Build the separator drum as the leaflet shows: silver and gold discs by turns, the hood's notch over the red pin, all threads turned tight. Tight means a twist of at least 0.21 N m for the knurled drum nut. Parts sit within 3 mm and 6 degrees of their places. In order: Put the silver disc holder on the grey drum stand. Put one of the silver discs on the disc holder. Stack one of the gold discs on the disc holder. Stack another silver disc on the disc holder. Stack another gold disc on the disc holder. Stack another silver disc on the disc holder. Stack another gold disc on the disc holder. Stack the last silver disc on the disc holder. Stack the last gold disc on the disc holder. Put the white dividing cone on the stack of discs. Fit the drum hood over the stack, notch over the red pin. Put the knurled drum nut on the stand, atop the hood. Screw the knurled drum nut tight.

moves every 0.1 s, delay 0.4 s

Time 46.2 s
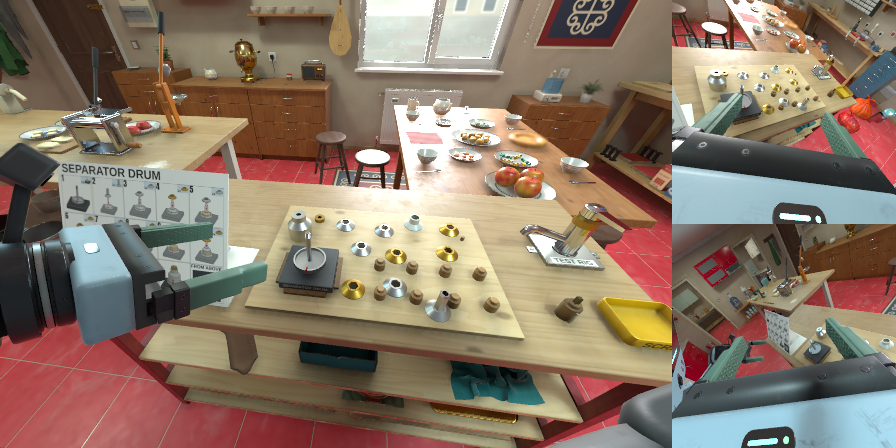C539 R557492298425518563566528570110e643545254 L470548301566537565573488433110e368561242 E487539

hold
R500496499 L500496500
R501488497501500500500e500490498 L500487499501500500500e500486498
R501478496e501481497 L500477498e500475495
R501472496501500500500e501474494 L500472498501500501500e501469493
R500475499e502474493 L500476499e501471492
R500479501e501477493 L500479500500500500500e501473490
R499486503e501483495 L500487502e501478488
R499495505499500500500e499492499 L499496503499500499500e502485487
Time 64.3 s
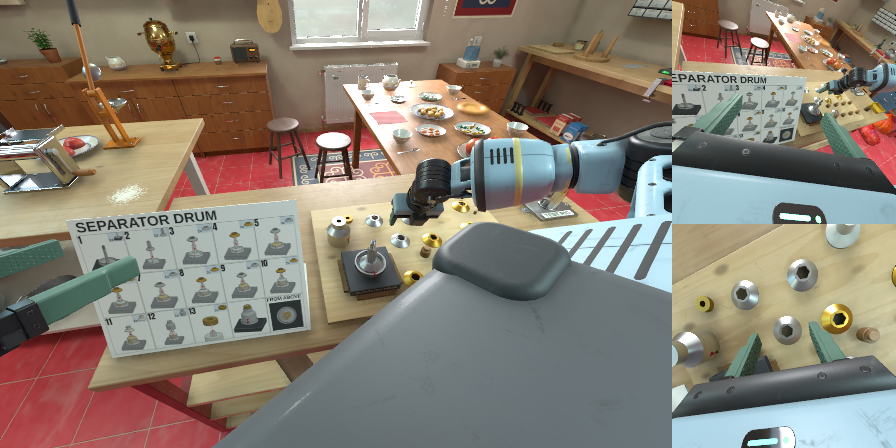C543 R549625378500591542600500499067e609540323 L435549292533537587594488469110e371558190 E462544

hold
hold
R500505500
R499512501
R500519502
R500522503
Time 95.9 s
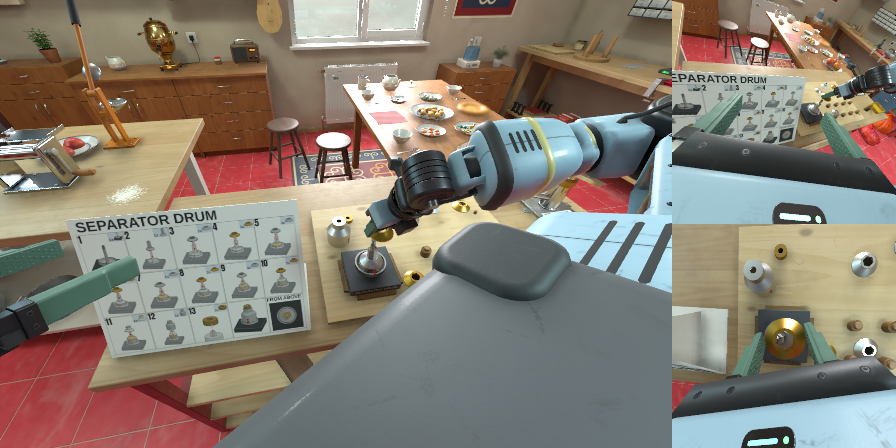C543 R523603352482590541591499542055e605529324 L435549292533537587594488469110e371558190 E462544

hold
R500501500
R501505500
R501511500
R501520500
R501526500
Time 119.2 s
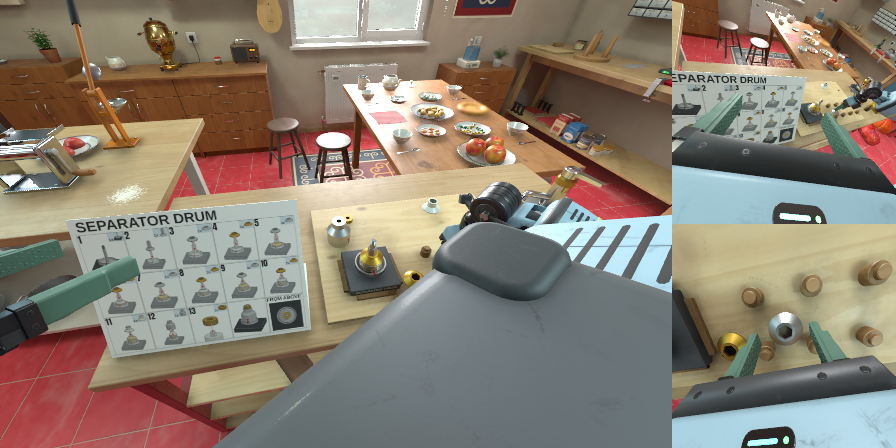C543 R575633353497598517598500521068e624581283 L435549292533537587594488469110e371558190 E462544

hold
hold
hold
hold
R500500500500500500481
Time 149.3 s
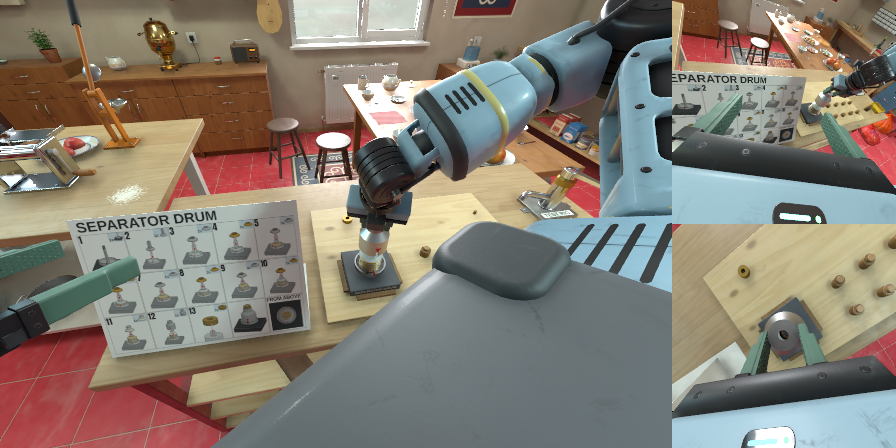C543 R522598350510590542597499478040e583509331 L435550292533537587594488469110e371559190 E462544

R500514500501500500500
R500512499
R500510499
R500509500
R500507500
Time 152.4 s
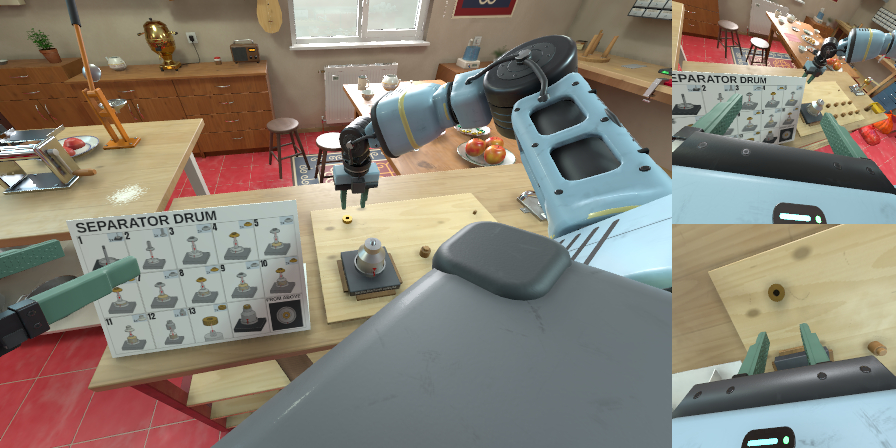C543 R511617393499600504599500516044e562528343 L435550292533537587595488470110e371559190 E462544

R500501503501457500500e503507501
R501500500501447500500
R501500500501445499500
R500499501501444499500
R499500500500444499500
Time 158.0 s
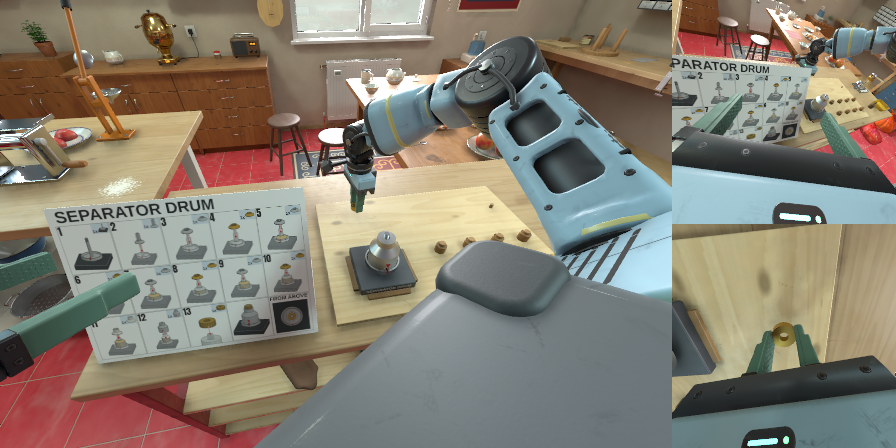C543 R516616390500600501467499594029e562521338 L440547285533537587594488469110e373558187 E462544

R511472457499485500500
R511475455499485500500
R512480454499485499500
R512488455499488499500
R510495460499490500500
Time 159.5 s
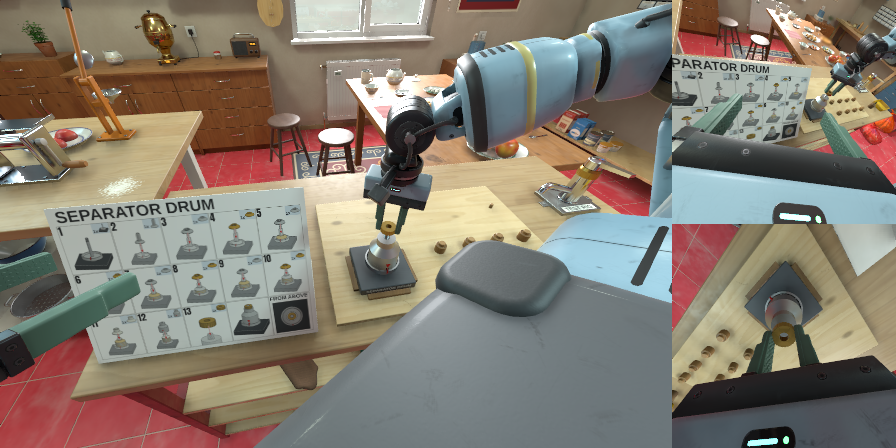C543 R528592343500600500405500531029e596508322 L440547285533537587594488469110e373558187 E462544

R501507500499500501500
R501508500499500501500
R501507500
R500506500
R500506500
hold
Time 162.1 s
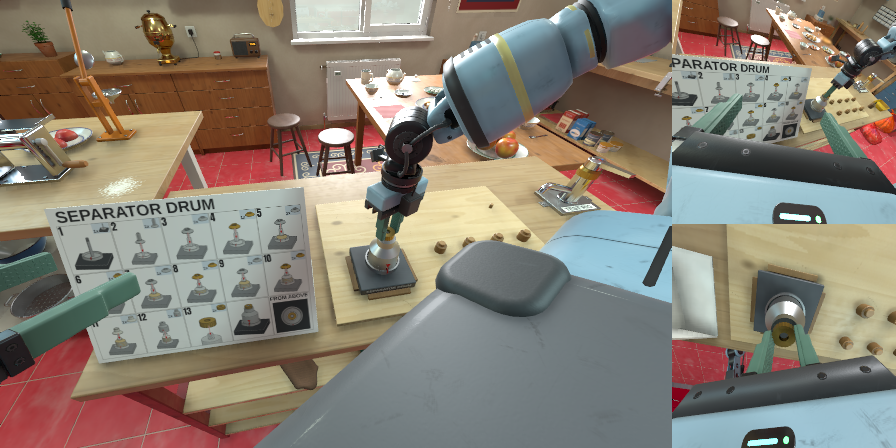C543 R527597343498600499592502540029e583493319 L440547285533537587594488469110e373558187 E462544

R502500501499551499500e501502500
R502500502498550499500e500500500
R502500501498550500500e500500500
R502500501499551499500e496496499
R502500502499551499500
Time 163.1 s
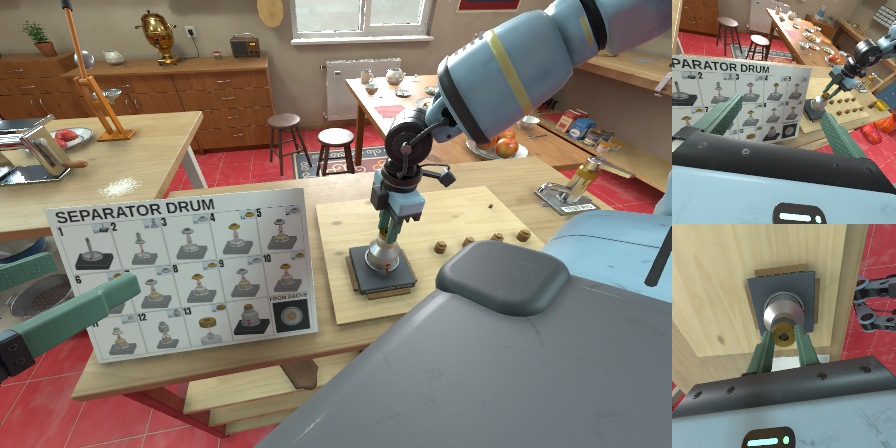C543 R527597343498600500519500402029e580489318 L440547286533537587594488469110e373558187 E462544

R502500501501457499500
R502500501501448500500
R500499500501447500500
R499500499500447500500
R499500500501447500500
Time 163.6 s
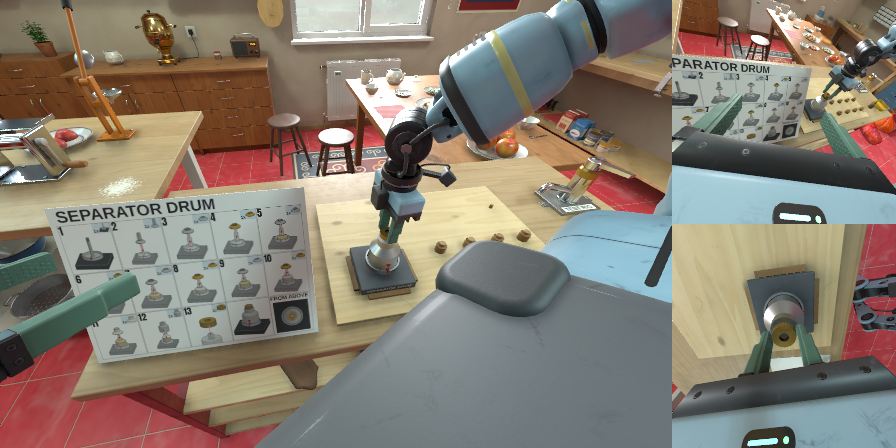C543 R528596343499600499545500411041e585494319 L440547285533537587594488469110e373557187 E462544

R500501500501447501500
R501501499501447501500
R500500500501447500500
R500500500501447500500
R500500500501447500500
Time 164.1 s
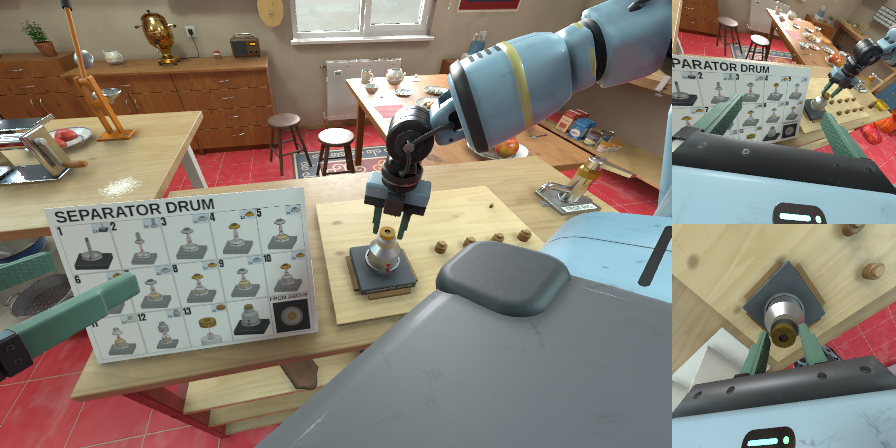C543 R528596343499600499599501488041e592502322 L440547285533537587594488469110e373557187 E462544

R500500500501447501500
R500500500501447501500
R500500500501448500500
R500500500501448500500
R500500500500447501500
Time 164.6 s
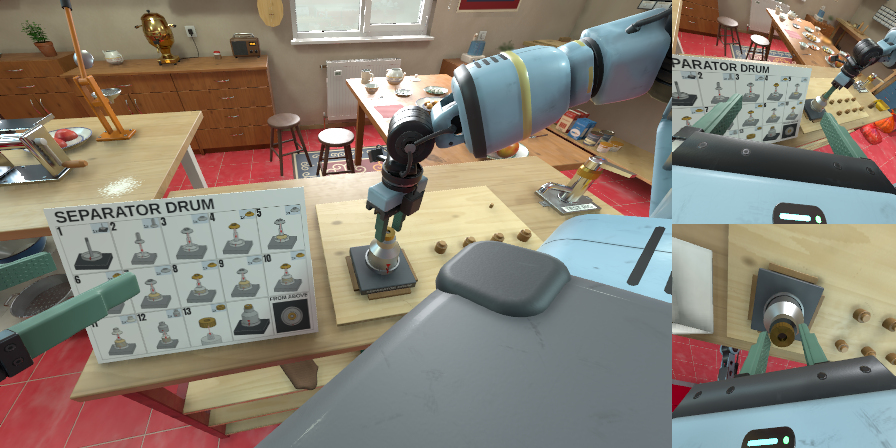C543 R528596343499600499565501576041e595508323 L440547285533537587594488469110e373557187 E462544

R500501500500447500500
R500500500501447500500
R500500500501447501500
R500500499501447501500
R500500500501447501500
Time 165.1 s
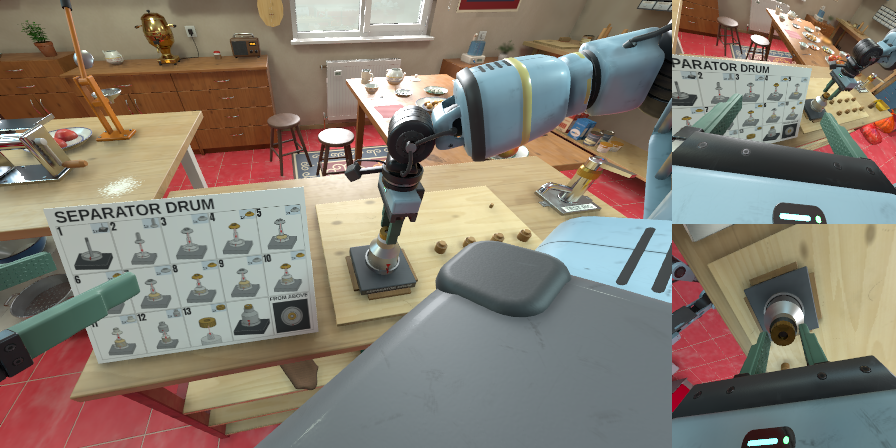C543 R528596343499600499473501596041e597512324 L440547285533537587594488469110e373557187 E462544

R500500500501447501500
R500500500501447500500
R500500500501447500500
R500500500501448500500e503506501
R500500500501448501500
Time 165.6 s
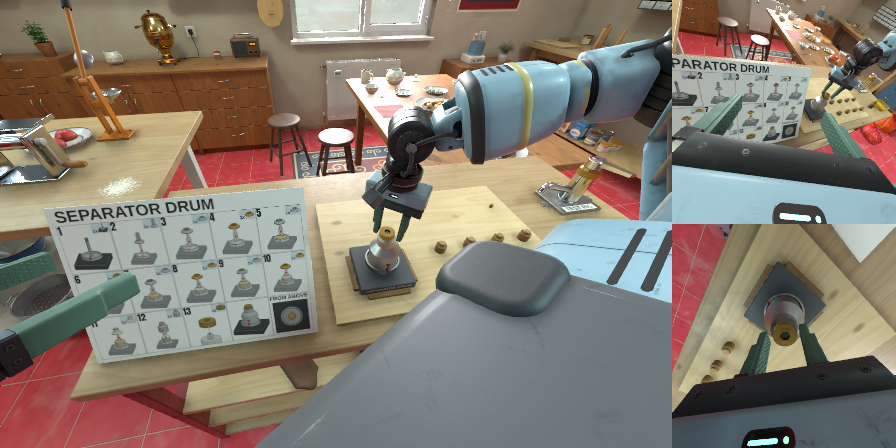C543 R528596343499600499405499531041e599516324 L440547285533537587594488469110e373557187 E462544

R500500500501447501500
R500501500501450500500
R500501500500469500500
R500500500500489500500
R500499500500498500500
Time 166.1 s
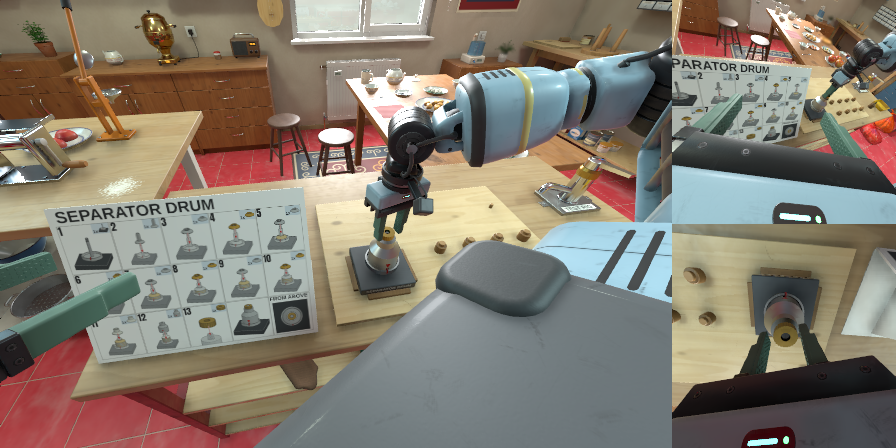C543 R528596343498600499421498438041e600519324 L440547285533537587594488469110e373558187 E462544

R500499500500500500477
hold
hold
hold
R501500501500504500500
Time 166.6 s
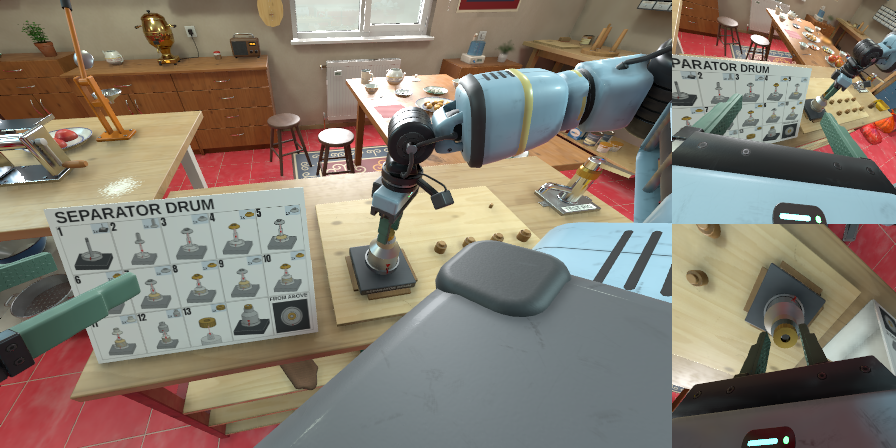C543 R528596343499600499441498419036e600519325 L440547285533537587594488469110e373558187 E462544

R501500501500523499500
R501500501500543499500e499499500
R501501502499553499500
R501500502499555499500
R501500502499555499500
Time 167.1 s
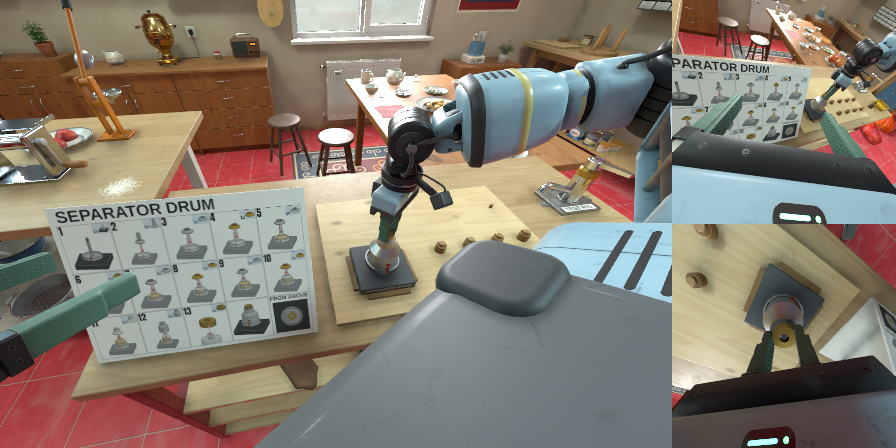C543 R528596343499600499431498428029e600518325 L440547285533537587594488469110e373558187 E462544

R502500502499556499500
R502501502499556499500
R502501502499556499500
R502501502499556499500e499497500
R503501502499556499500
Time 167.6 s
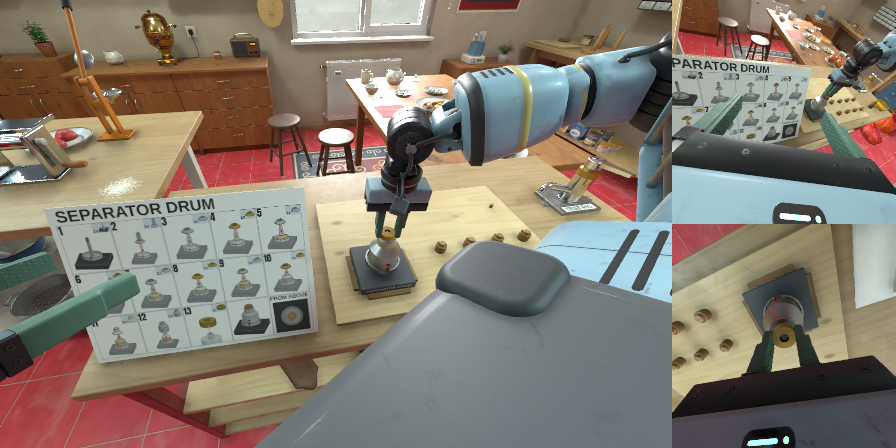C543 R527596342499600499402499517029e599516324 L440547285533537587594488469110e373557187 E462544

R503501502499556498500
R503500501498556498500
R503500501498556498500
R503500501498555498500
R503500501498555499500
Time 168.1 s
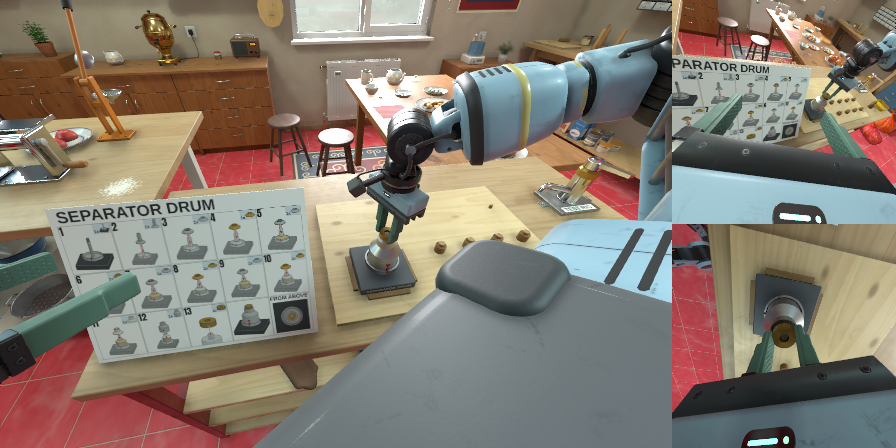C543 R527597343498600499463500593029e598514324 L440547286533537587594488469110e373558187 E462544

R503500500498556499500
R503500500498556499500e496493498
R503500500498556499500
R503500500498556499500
R503500500498556499500
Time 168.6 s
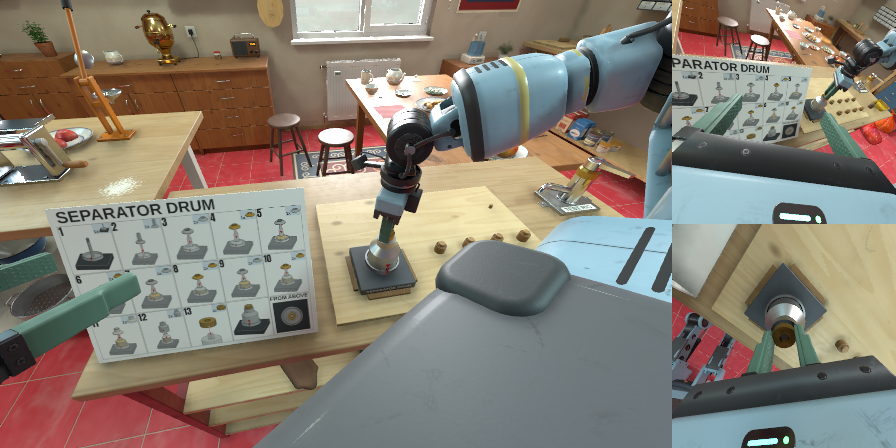C543 R527597343498600500551501586029e596510324 L440547286533537587594488469110e373558187 E462544

R502500500498555499500
R502500500498555499500
R502500500498556499500
R502500500498556499500e491488497
R501500500499556499500
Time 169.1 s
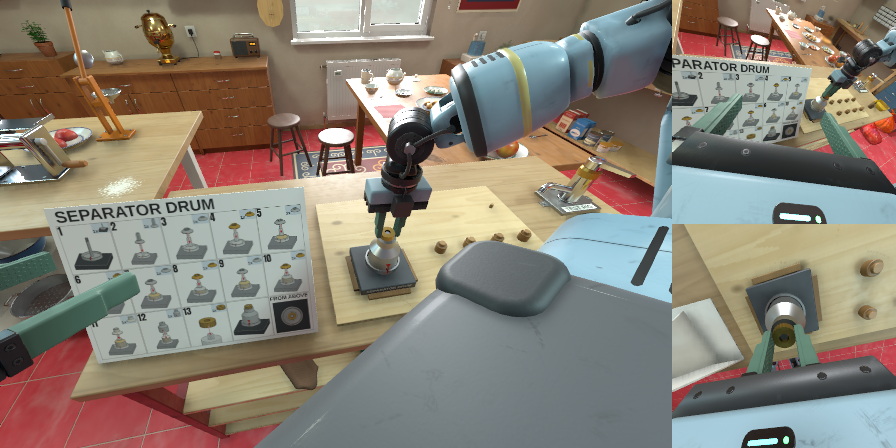C543 R527597343498600500600501493029e592503322 L440547285533537587594488469110e373557187 E462544

R501500500499556499500
R501500500498555499500
R501500501498551499500
R501500501499532499500
R501500501500512500500
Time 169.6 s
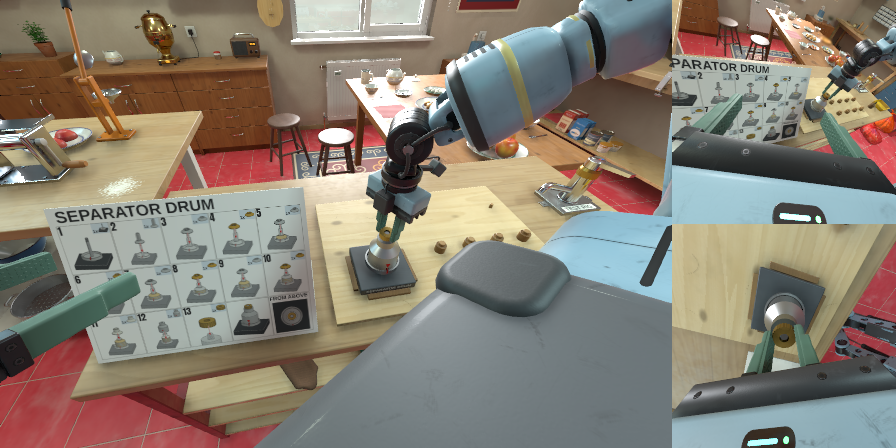C543 R527597343498600500545501411029e586496320 L440547285533537587594488469110e373558187 E462544

hold
hold
R500500501500478500512
R500500501500456500500
R500500501501447500500
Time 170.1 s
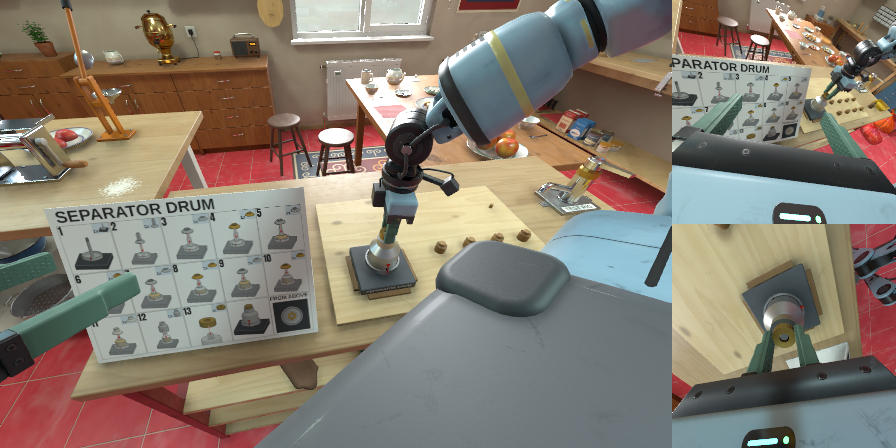C543 R528597342498600500498499400029e581491318 L440547285533537587594488469110e373558187 E462544

R501500500501447500500
R500500499501447500500
R500500500501447501500
R500500500501447501500
R500501500501447500500
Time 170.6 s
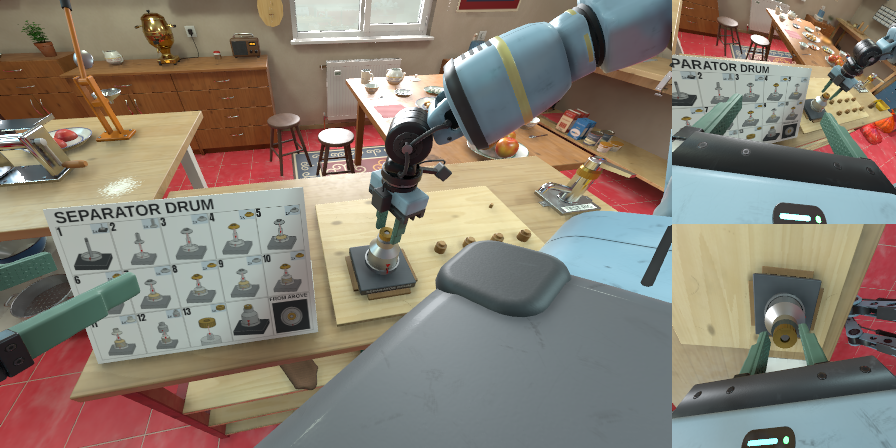C543 R528597343499600499563500423041e587497320 L440547285533537587594488469110e373558187 E462544

R500500499501447500500
R500500500501447500500
R500500500501447501500
R500500500501447501500
R500500500501447500500
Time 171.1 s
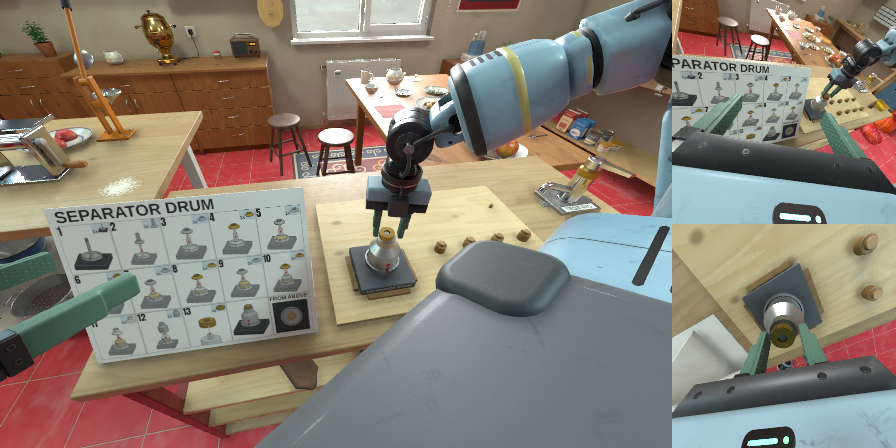C543 R528597343499600499600501510041e593504322 L440547285533537587594488469110e373558187 E462544

R500500500501448500500
R500500500500448500500
R500500500500447501500
R500501500501447501500
R500500500501447501500
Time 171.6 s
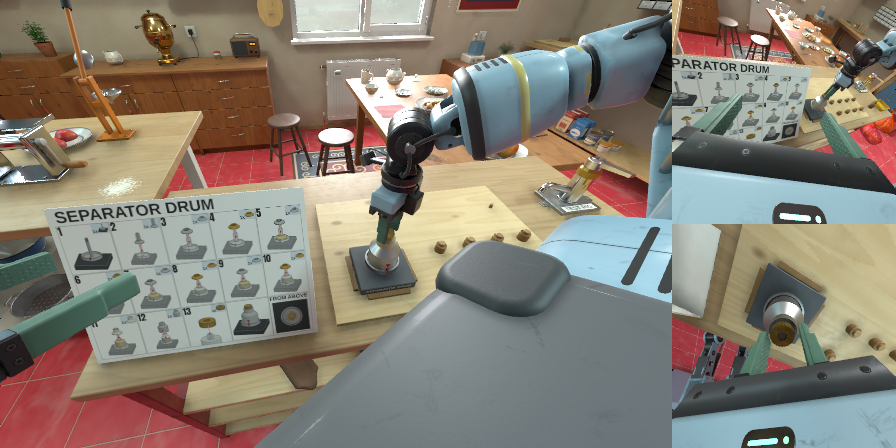C543 R528597343499600499555501583041e595509323 L440547285533537587594488469110e373558187 E462544

R500500499501447500500
R500500500501447500500
R500500500501447501500
R500500500501447501500e504509501
R500500500501447501500
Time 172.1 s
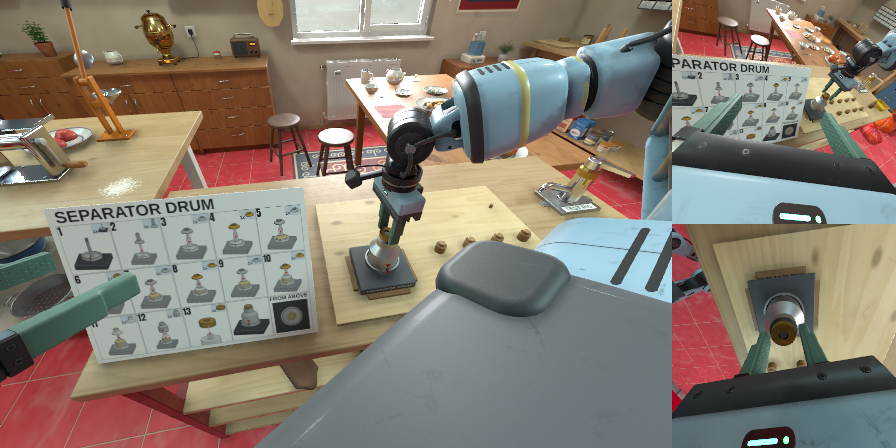C543 R528597343499600499453501588041e597513324 L440547285533537587594488469110e373558187 E462544

R500501500501447500500
R500500500501447500500
R500500500501447500500
R500500500501448501500
R500500500500451500500
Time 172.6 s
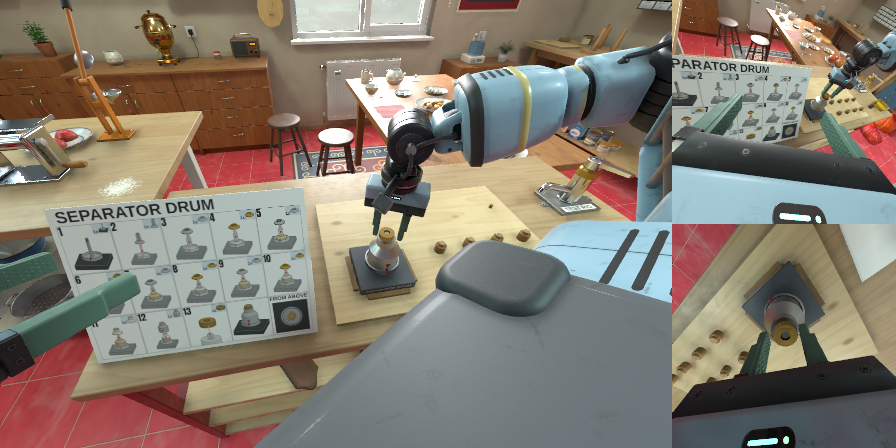C543 R528597343499600499400499510041e599517324 L440547285533537587594488469110e373558187 E462544

R500500500500469500500
R500500500500488500500
R500500500
R500500500500500500477
hold
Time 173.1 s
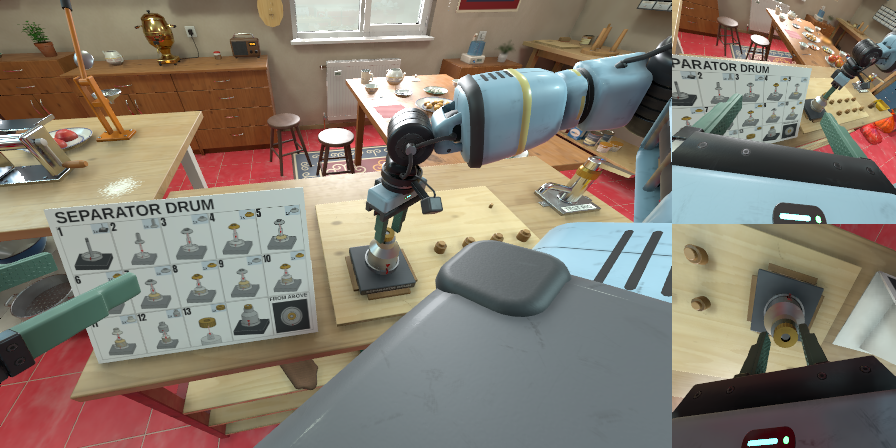C543 R528597343499600499425499434041e599518325 L440547285533537587594488469110e373558187 E462544

hold
hold
R501500501500504500500
R501500501500522499500e502502500
R501500501500542499500
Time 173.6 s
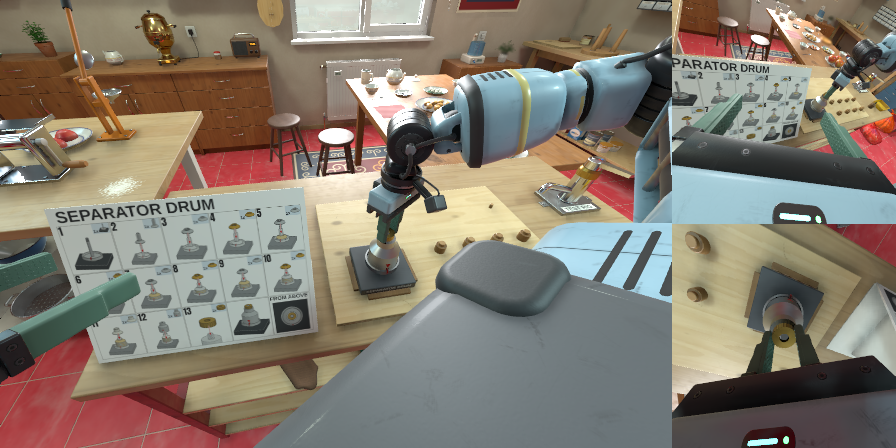C543 R528597343499600499428498430029e600518325 L440547285533537587594488469110e373558187 E462544

R501500501499551499500
R501500501499553499500
R502500501499554499500
R502500502499554499500
R502500502499554499500
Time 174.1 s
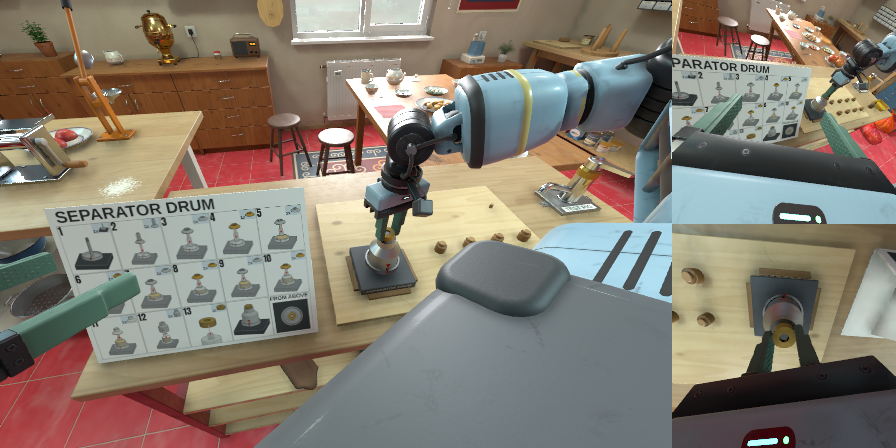C543 R527597343498600499407498464029e600519325 L440547285533537587594488469110e373558187 E462544

R502500501499554499500
R502500501499553498500
R503500501498553498500e498496500
R503500501498554499500
R503500501498554499500
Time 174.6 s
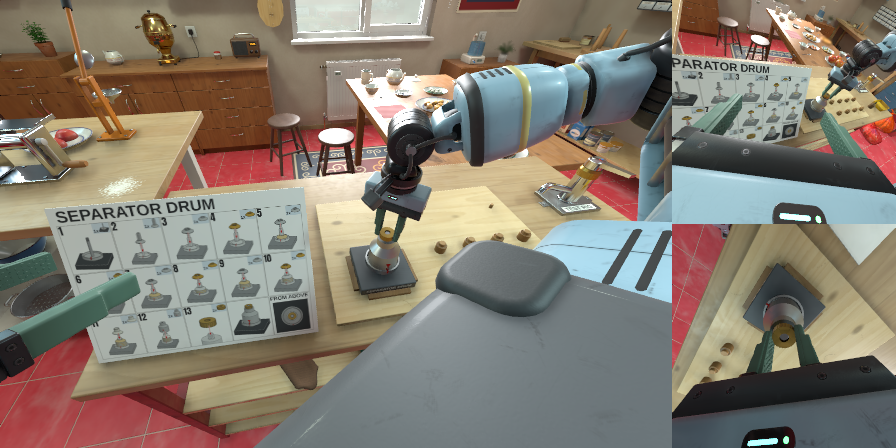C543 R527597343498600500424499565029e599515324 L440547285533537587594488469110e373558187 E462544

R503500501498554498500
R503500501498554498500
R503500500498554498500
R503500500498553499500
R503500500498553499500
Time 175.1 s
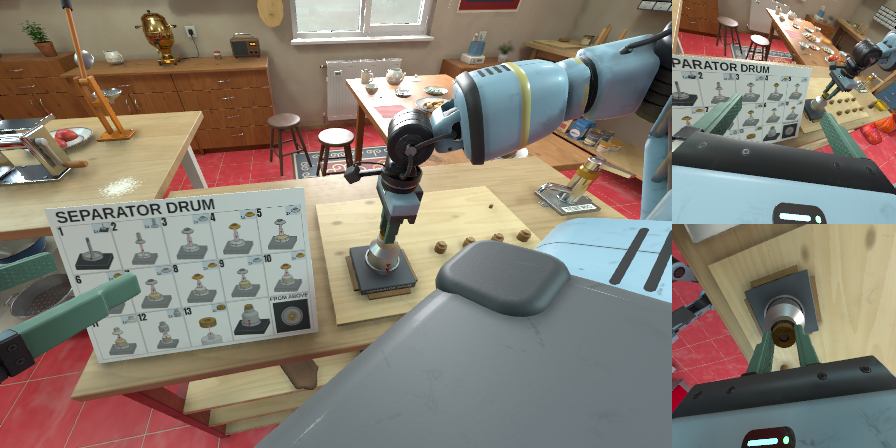C543 R527597343498600499510501599029e597512324 L440547285533537587594488469110e373558187 E462544

R502500500498554499500e496493499
R502500500498554499500
R502500500498553499500
R502500500498553499500
R502500500499554499500
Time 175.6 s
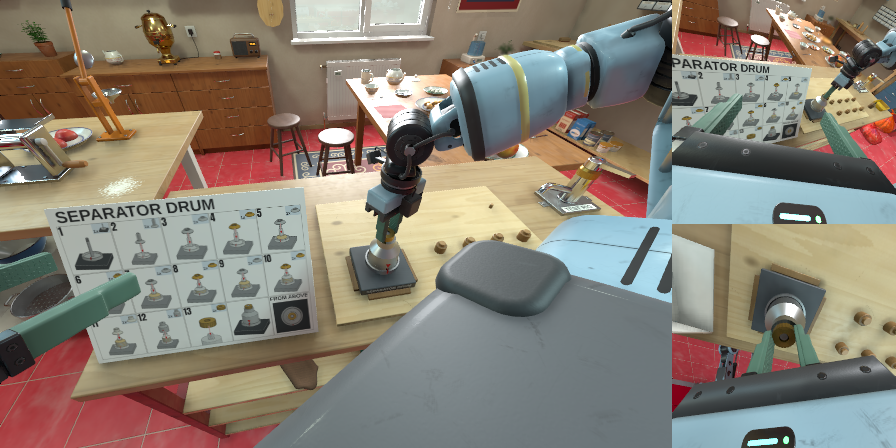C543 R527597343498600500588502547029e594508323 L440547285533537587594488469110e373558187 E462544

R502500500499554499500
R502500500498553499500
R501500500498553499500
R501500500499554499500
R501500501499554499500e486486496
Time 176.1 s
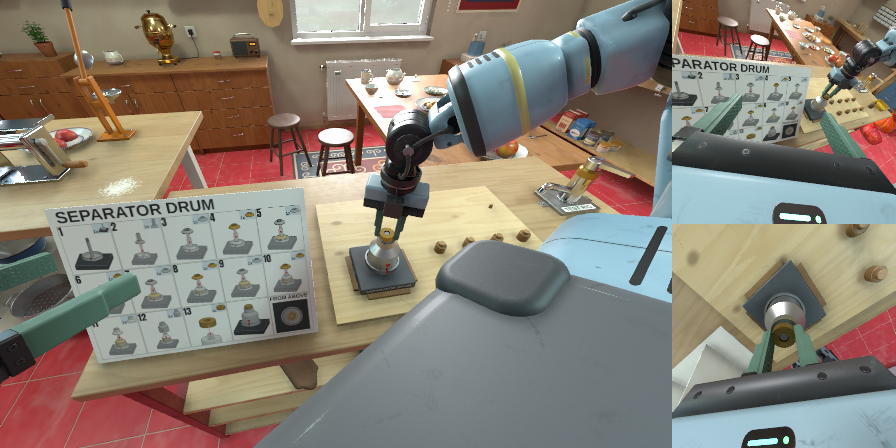C543 R527598343498600500589501454029e590502322 L440547286533537587594488469110e373558187 E462544

R501500501498550499500
R501499501499532499500
hold
hold
R501499501500501500500
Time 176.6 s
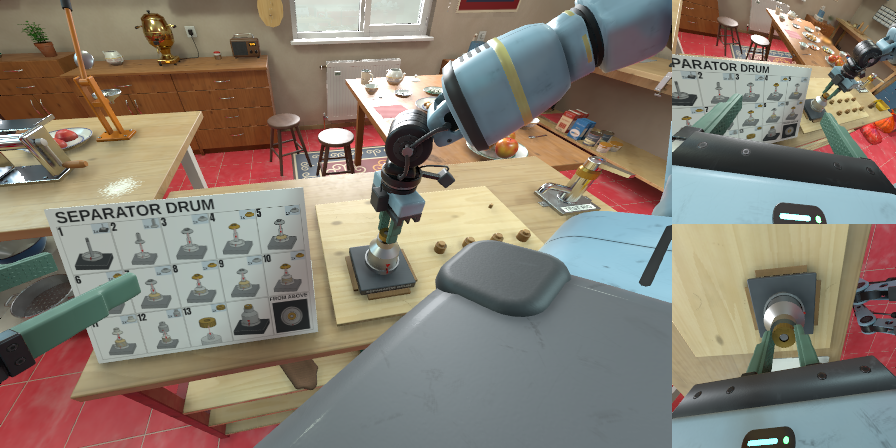C543 R528598343498600499513500401029e584494320 L440547285533537587594488469110e373558187 E462544

hold
hold
R501499501500478500512
R501499501500456500500
R500500500501448500500
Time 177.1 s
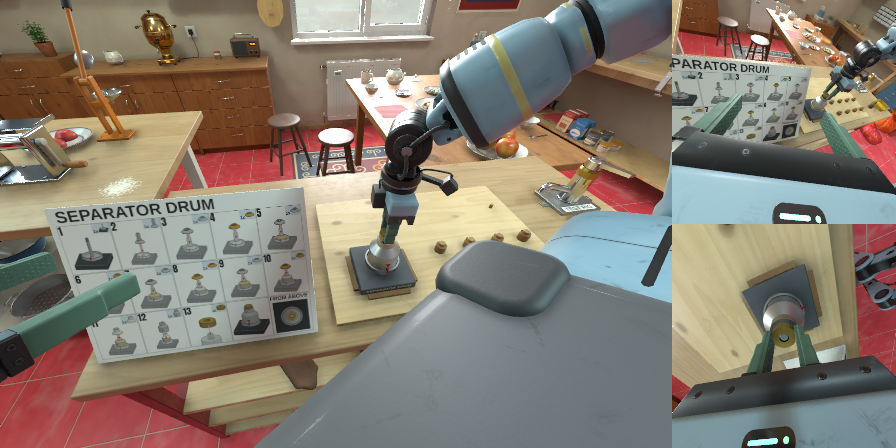C543 R528598343499600500502500400029e583493319 L440547285533537587594488469110e373558187 E462544

R500501500501448500500
R500501500501447500500
R500500500501447501500
R500500500501447501500
R500500500501447500500
